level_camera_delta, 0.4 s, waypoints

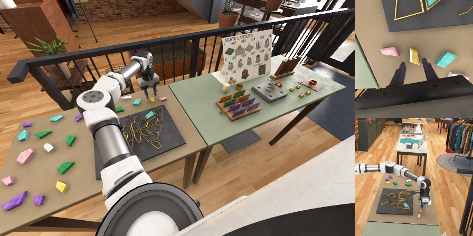R -159 531 635, 0 100 0, -84 0 -54, 42. Base. Camera 574, 0 76 65, 100 0 0

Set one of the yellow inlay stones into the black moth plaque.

R498521499500501500500
